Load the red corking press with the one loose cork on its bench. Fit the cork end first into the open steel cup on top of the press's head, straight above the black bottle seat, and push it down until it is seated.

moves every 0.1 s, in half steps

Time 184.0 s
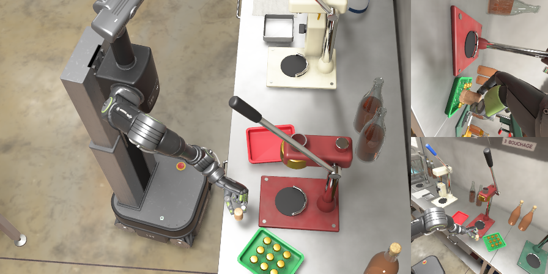C560 R492946434504557418600495501014t515528614i518567613m506550562r488546557l475544552e428854459

R506380509498498502500t505521493i502486497m500501499r500501499l500501499
R508382512496496499500
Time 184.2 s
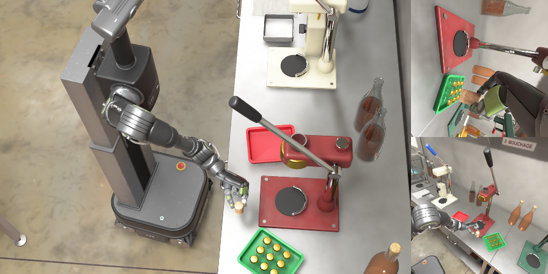C560 R492934435505557418600495503015t516528614i519567613m506550562r488547556l475544551e421846462

R510382514496496499500
R512382514496496499500
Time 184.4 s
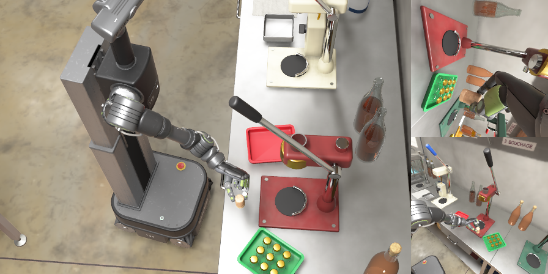C560 R493922436506556417600495504015t517528614i519567613m506551562r488547556l475545551e414840466

R513388517496496499500e440460542
R513418517496496499500e439508469
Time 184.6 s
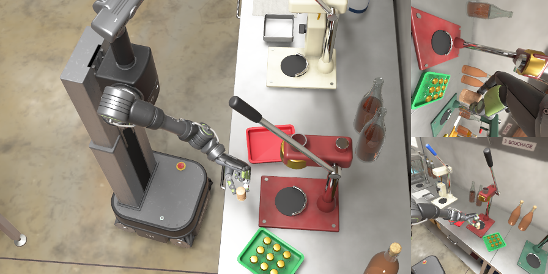C560 R495911437508554417600495506015t517528614i519567613m506551562r488547556l475545551e408835471

R508448510e442554406
R504466501e456562409
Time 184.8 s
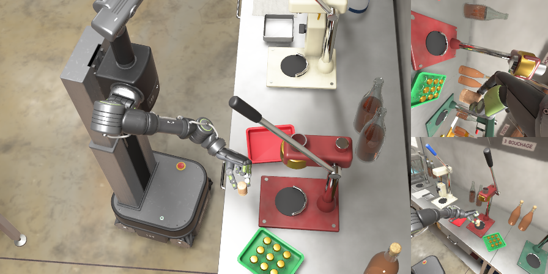C560 R495907438509555417600495507015t517528614i519567613m506551562r488547556l475545551e402840462

R504468499498500500500e475542447
R507466507e483530469
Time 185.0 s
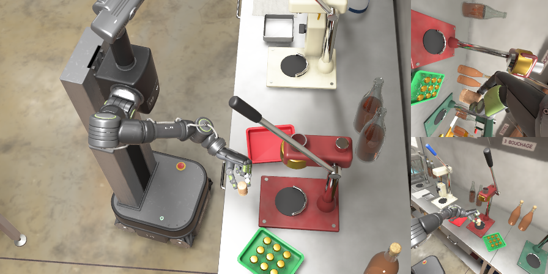C560 R496904438509554416600494507015t517528614i519567613m506551562r488547556l475545551e399844456

R506466511498498500500e488524475
R504466509498498500500e489520482
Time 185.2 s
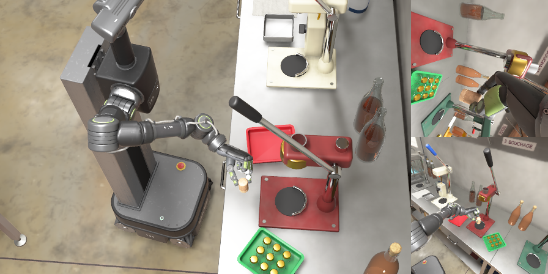C560 R497901439509554416600495508015t517528614i519567613m506551562r488547556l475545551e398847454

R510442510496496499500e488514486
R517412517496496499500e494510491
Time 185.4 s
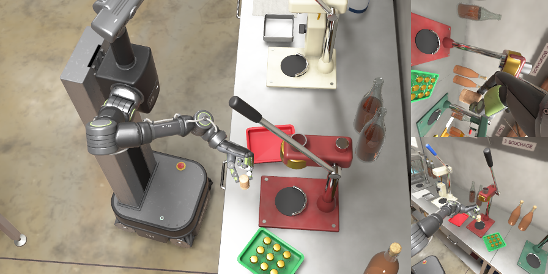C560 R498895440511553416599494509015t517528614i519567613m506551562r488547556l475545551e397848452

R522390524496494499500e501508494
R521386528496494501500e509510494
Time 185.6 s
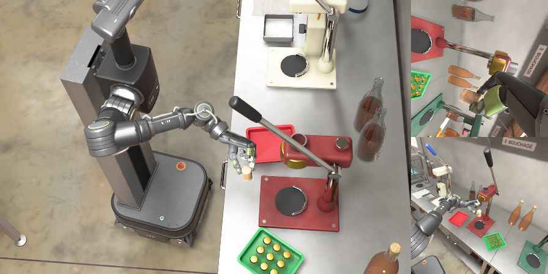C560 R500883442512552415599495511015t517528614i519567613m506551562r488547556l475545551e396849452

R524386527494494499500e519510493
R524386525494494499500e529506497
